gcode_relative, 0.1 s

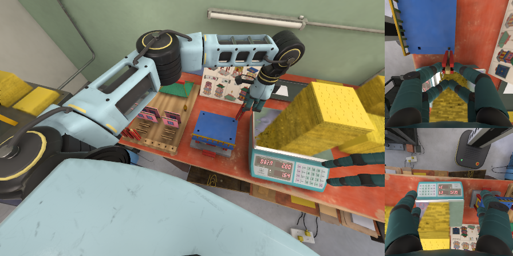R 302 -282 1195, 0 0 -100, -21 98 0, 112, tips 19 -66 131, 19 66 131, -19 66 131, -19 -66 131. L 510 -40 1074, 0 0 -100, 99 15 0, 14, tips 19 13 130, 19 -17 131, -19 -6 128, -19 5 128. Base. Head 25 60. Camera 114 27 1477, 45 21 -87, 43 -91 0

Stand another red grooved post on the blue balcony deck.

T2 G91 G1 X0.0 Y0.0 Z0.0 A0.0 B0.0 C0.0 S0.3
